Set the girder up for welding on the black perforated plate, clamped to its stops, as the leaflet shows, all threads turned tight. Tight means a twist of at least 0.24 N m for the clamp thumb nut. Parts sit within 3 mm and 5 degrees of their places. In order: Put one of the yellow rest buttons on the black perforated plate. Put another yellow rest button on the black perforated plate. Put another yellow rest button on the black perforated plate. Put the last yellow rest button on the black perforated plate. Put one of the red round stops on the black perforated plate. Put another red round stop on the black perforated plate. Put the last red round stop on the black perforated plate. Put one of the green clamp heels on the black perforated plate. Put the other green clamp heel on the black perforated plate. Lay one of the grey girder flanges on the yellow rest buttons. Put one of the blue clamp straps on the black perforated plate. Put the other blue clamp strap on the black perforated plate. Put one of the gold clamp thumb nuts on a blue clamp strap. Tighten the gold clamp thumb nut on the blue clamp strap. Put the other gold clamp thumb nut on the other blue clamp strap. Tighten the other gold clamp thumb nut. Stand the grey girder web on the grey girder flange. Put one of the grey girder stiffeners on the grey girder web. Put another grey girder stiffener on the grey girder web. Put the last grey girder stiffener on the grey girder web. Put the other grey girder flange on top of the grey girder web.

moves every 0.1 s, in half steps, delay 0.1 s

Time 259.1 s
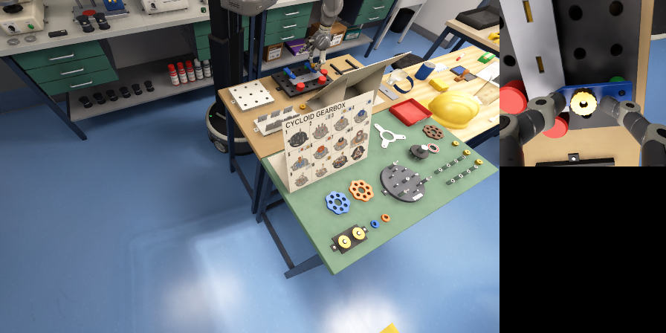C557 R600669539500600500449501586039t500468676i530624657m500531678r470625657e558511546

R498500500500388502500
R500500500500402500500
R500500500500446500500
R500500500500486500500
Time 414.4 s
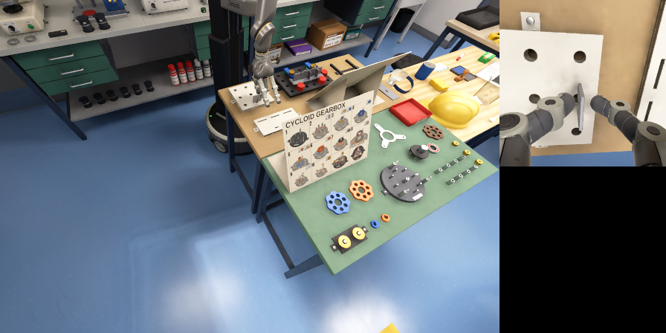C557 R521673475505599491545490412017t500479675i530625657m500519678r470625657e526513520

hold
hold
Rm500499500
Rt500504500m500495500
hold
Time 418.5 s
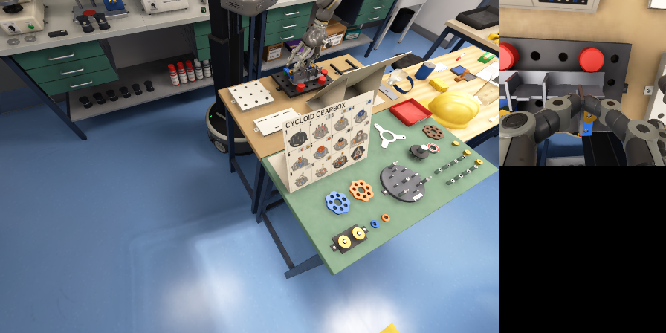C557 R580653510491599495412490454000t500487675i530594677m500509677r470595677e575513581

R500518500
R500524500500500502500
R500526500
R500526500
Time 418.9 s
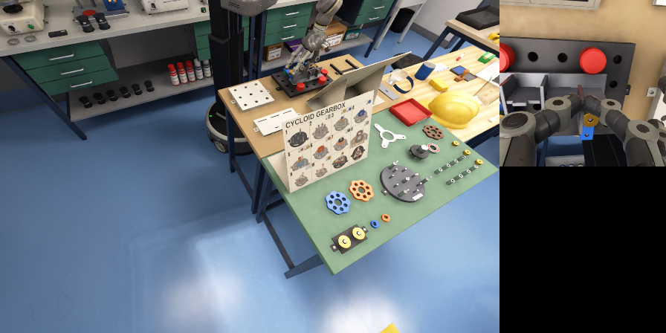C557 R580658510489599496412489454000t500487675i530594677m500509677r470595677e578517580

R498522500
R500520500
R500520500
R500520500
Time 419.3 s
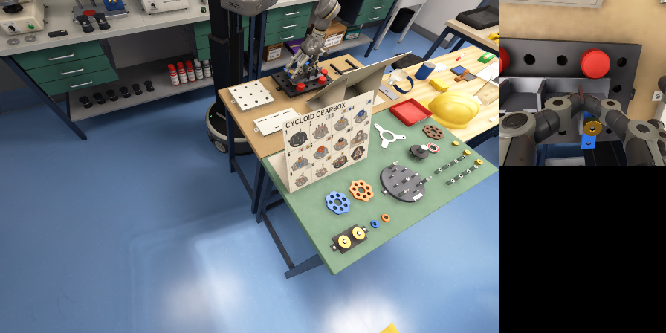C557 R580663510489599496412489454000t500487675i530594677m500509677r470595677e580520577

R500518500
R500514500
R500508500
hold
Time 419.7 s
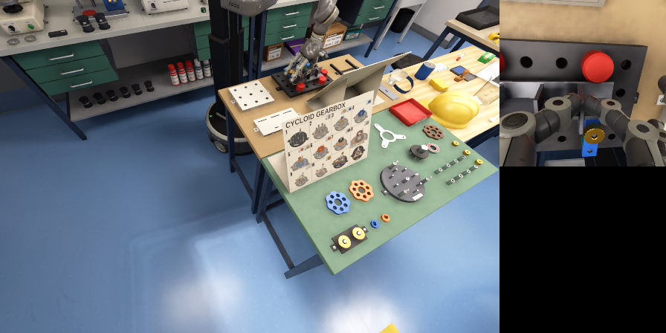C557 R580667510489599496412489454000t500487675i530594677m500509677r470595677e581522576

hold
Rt500516492m500474486
Rt500504499m500493498
Rt500499500m500501500
Rt500498500m500502500
Rt500497499m500503499
Rt500495500i500504498m500506500r500504498
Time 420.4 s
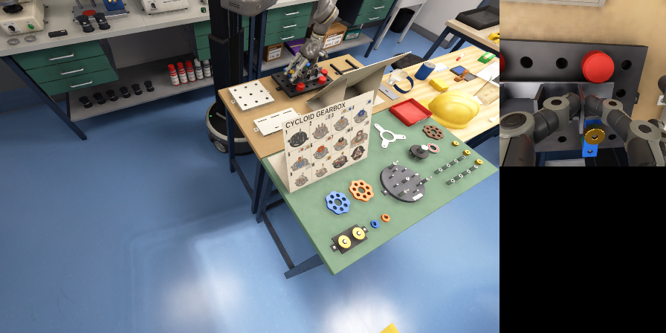C557 R580666510489599496412489454004t500485675i530594677m500512678r470595677e581522576

Rt500492500i500516491m500508500r500516491
Rt500495501i500523487m500506500r500520488
Rt500498501i500519488m500503500r500516490
Ri500514490r500514490
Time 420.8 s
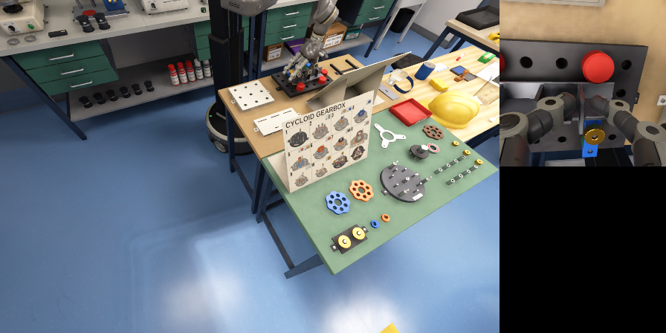C557 R580666510489599496412489454017t500479676i530617664m500519678r470613666e581522576

Ri500505496r500511492
R500498500i500509492r500508494
R500494500i500505496
R500488500i500504496r500501499
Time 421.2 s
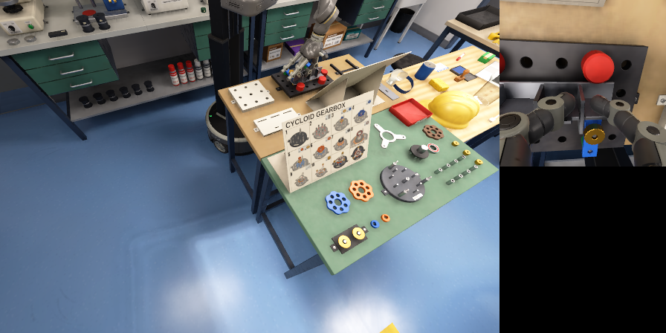C557 R580666510489599496412489454017t500479676i530622659m500519678r470624658e580522576

R500482500r500501499
R500472500
R500460500500494500500r500502498
R498444500500480500500
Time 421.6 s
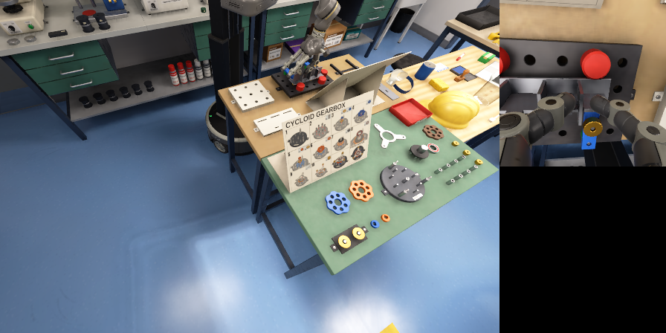C557 R580660510490599496413489453017t500479676i530625657m500519678r470623659e578517579

R496434501502462500500
R496444501504438497500r500503497
R496460499504418497500
R494476499504412497500
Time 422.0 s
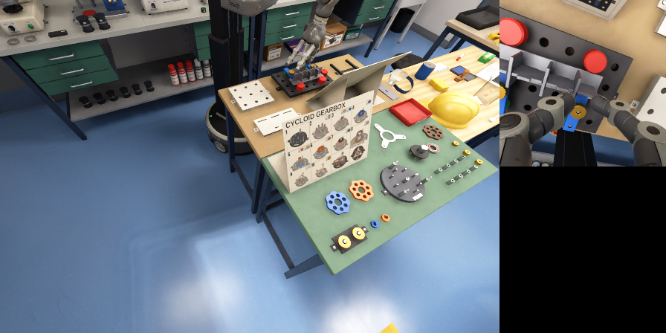C557 R579648510494600493441491419017t500479676i530625657m500519678r470623659e566505578

R496486499504410497500
R496492499504410499500
R496496499504410499500
R494500499506410499500
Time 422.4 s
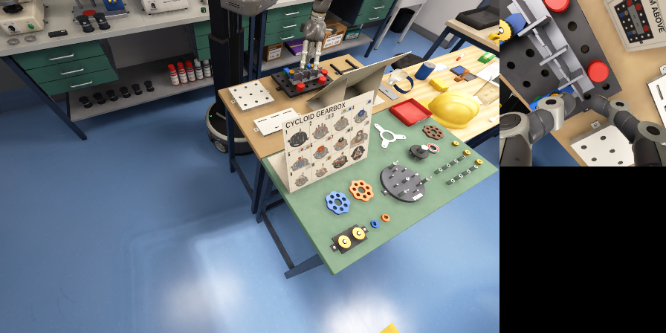C557 R578646510500600494507494400017t500479676i530625657m500519678r470623659e555498569

R494500499506412501500
R496500499504412501500
R498502500504410501500e478496470
R496504499504412501500
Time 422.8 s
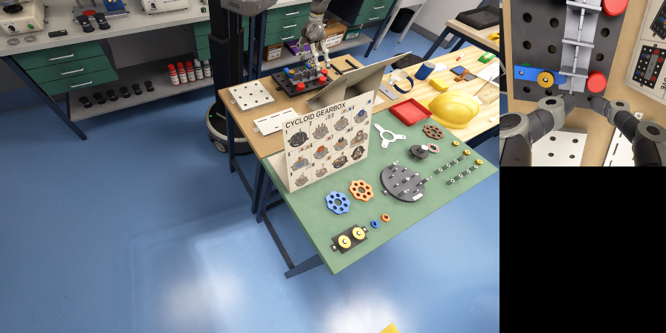C557 R577646510502600498569497428017t500479676i530625657m500519678r470623659e548496561

R496506499503422504500
R498510498503440504500
R500510500502460502500
R500506500500482500500
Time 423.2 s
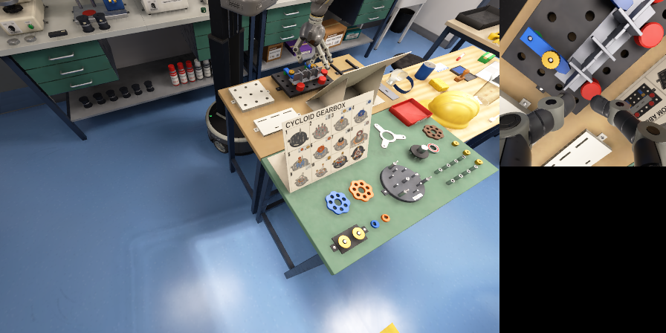C557 R577648510500600500595500468017t500479676i530625657m500519678r470623659e546497556

hold
hold
R500500500
Rt500498501m500501501
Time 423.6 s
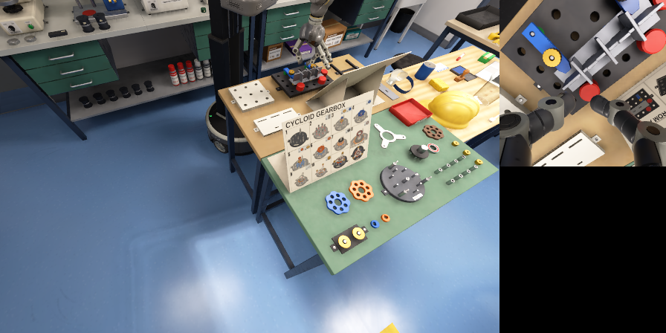C557 R577648510500600500595500469017t500479676i530625657m500519678r470623659e546497556

Rt500486505m500514505
Rt500462507m500538506
Rt500444503m500553502
Rt500441495m500555495
Rt500461493
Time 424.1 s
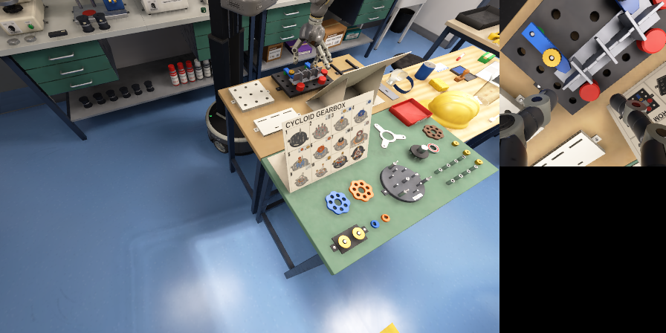C557 R577648510500600500595500469103t500437684i530625657m500563684r470623659e546497556

Rt500479493m500518495
hold
hold
B500500501
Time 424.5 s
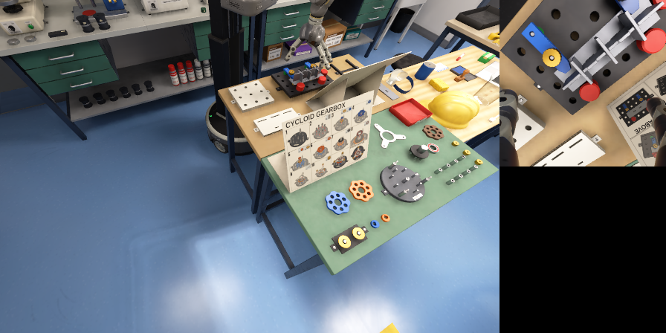C557 R577648510500600500595500469152t500409676i530625657m500590678r470623659e546497556

B500500508
B500500519
B500500532
R502500502 B500500543
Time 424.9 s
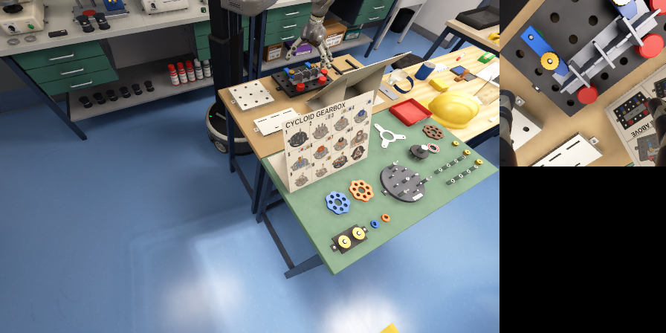C557 R580648513500600500596500473152t500407676i530625657m500590678r470623659e548497559

B500500552
R500500502 B500500560
B500500568
R500500502 B500500573
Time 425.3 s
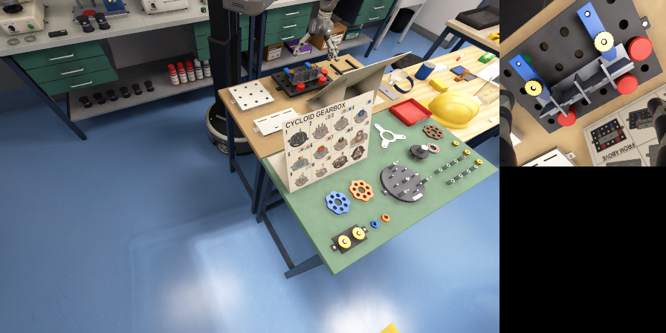C557 R593648530500600500599500489152t500407676i530625657m500590678r470623659e554497570

B500500576
B500500576
B500500576
B500500573
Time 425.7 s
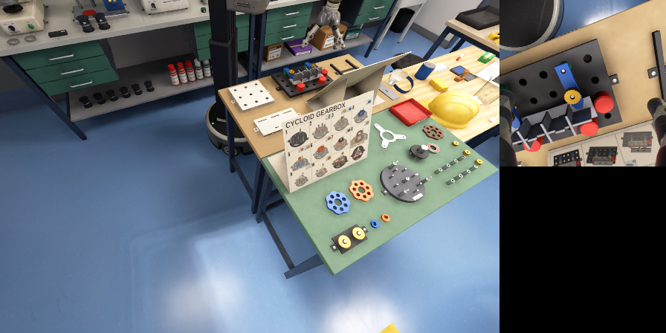C557 R606648556500600500599500512152t500407676i530625657m500590678r470623659e559497586

B500500568
B500500561
B500500553
B500500543
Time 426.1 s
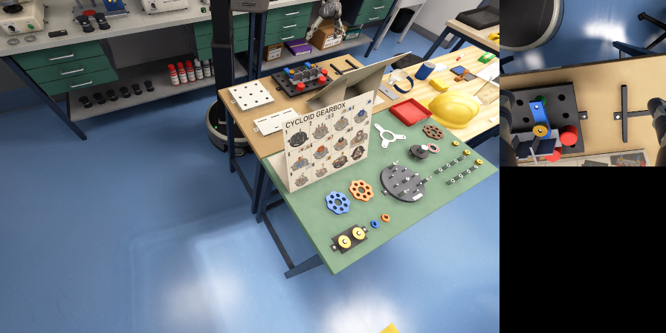C557 R612648578500600500595500530152t500407676i530625657m500590678r470623659e560497597

R500500498 B500500532
B500500521
B501500509
R499500496 B507500502
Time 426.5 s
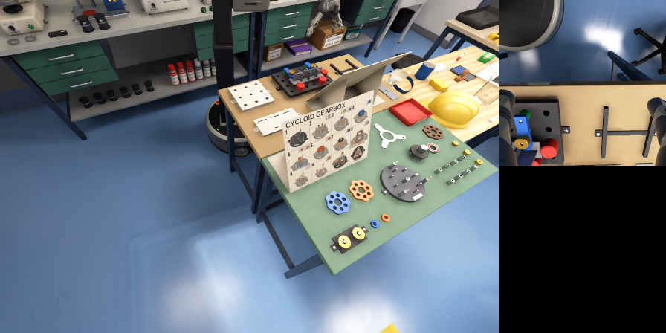C557 R614648591500600500592500540152t500407676i530625657m500590678r470623659e560497604

B518500499
B532500499
B545500499
B553500500
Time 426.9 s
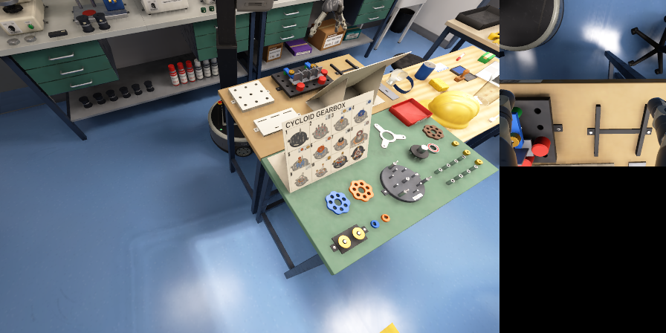C557 R623648591501600500592499540152t500407676i530625657m500590678r470623659e573497605

R502500502 B558500500
B559500500
B557500500
B550500500
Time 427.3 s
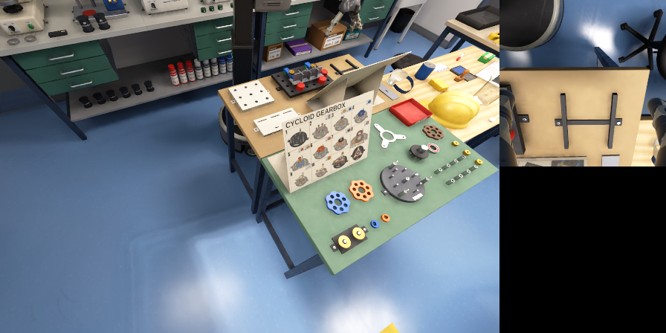C557 R649648594500600500592500540152t500407676i530625657m500590678r470623659e598497608

B541500500
B528500500
B514500500
hold
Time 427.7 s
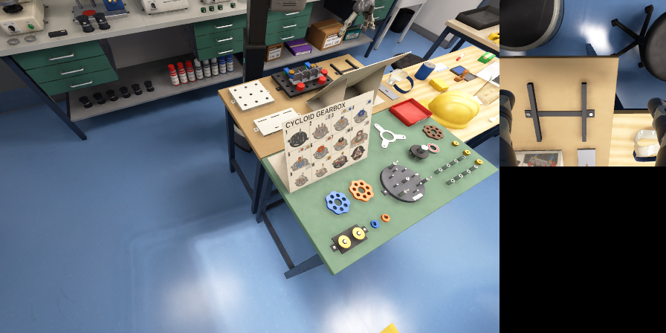C557 R665649596500600500592500540152t500407676i530625657m500590678r470623659e611497609

hold
hold
hold
hold
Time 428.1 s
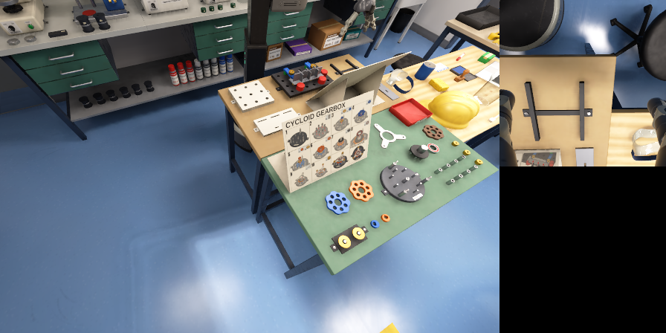C557 R665648596500600500592500540152t500407676i530625657m500590678r470623659e611497609

hold
R510504488t500507500m500494500r500502498
R523512473500498500500t500513500m500488500
R540520455500496500500t500512500m500488500
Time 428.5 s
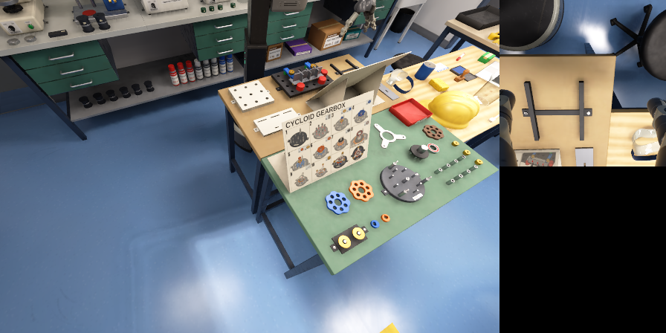C557 R666649594500600500592500540151t500411676i530625657m500586678r470622659e613498608

R552522443500496500500t500510500m500489500
R557526436500496502500t500508500m500489500
R560528431498496500500t500507500m500489500
R561530429498496500500t500506500m500489500
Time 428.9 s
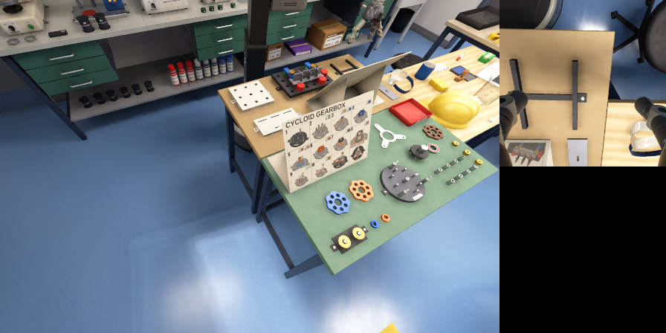C557 R677654581499600500590501543123t500424676i530625657m500570678r470622660e624507601

R559528429500496500500t500507500m500489500
R559528429500496498500t500507500m500489500
R559526427500496498500t500508500m500489500
R555526426500496498500t500509500m500489500
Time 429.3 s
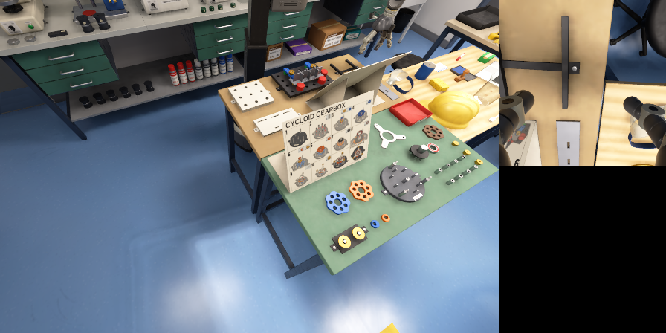C557 R691661566498600500589502546102t500432676i530625657m500556678r470621660e633519591

R554526422t500509500m500488495
R550524421t500509499m500488489
R547524419498498498500t500509499m500494492
R545522418t500509500m500496493
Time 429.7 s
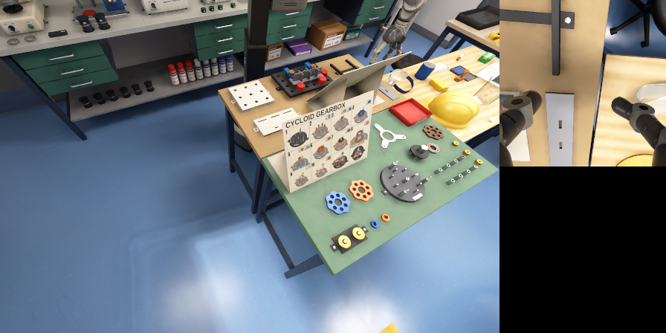C557 R702666548498600500588502548076t500442676i530625657m500540671r470621660e639533581

R545522416500500498500t500509498m500498495
R542524414t500512491
R534526414t500512487
R514526424t500507497i500499501m500496499
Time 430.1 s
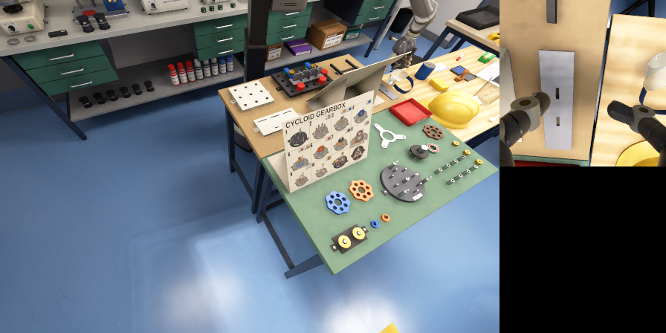C557 R712672530498600500588502548060t500454671i530625657m500538665r470622660e642550570

R493526434t500505504i500494505m500489497r500499500
R479520457t500499500i500500501m500501500r500503497
R475514478t500502496m500501501
R486506493t500503496i500498502m500497499r500503497
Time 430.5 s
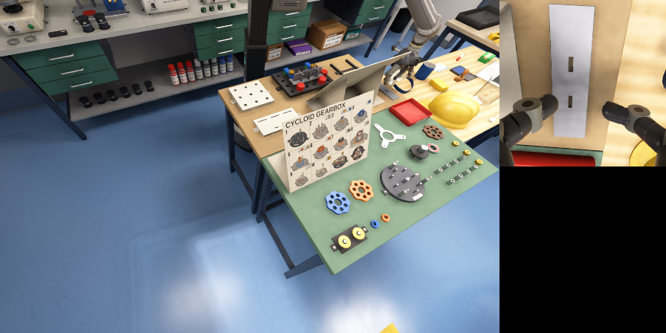C557 R710676518498600500588502548048t500460670i530622659m500532663r470618662e641556564

R496502499t500500495i500502499m500503501r500505495
Rm500504501r500505496
Rr500505496
R498500500r500505496
